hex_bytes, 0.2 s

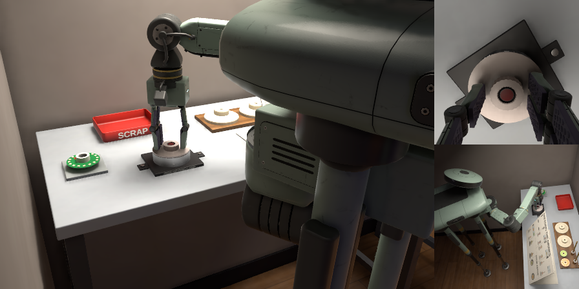R -106 388 838, 0 100 0, -99 0 12, 46. Base. Camera 446, 0 43 90, 100 -1 0

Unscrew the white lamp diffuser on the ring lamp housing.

8008008008007FBD3E9DE800800800
